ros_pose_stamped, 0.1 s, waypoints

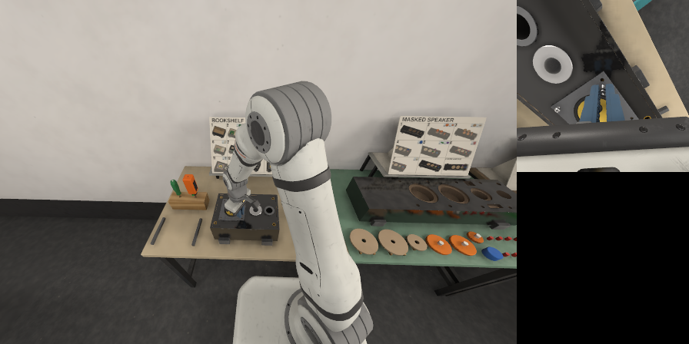R 411 246 167, 1 0 -100, -87 50 -1, 8. Base. Head 2 44. Camera 6 153 816, 72 3 -70, 4 -100 0
pose: {position: {x: 0.4105, y: 0.2459, z: 0.1668}, orientation: {x: -0.502, y: 0.865, z: -0.002, w: 0.002}}
gripper: {position: 0.0077}
base: {forward: 0.0000, left: 0.0000, turn_left: 0.000}
head: {pan: 0.035, tilt: 0.773}

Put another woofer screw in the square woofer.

pose: {position: {x: 0.4104, y: 0.2456, z: 0.1658}, orientation: {x: -0.501, y: 0.865, z: -0.001, w: 0.001}}
gripper: {position: 0.0000}
base: {forward: 0.0001, left: 0.0001, turn_left: -0.001}
head: {pan: 0.028, tilt: 0.773}
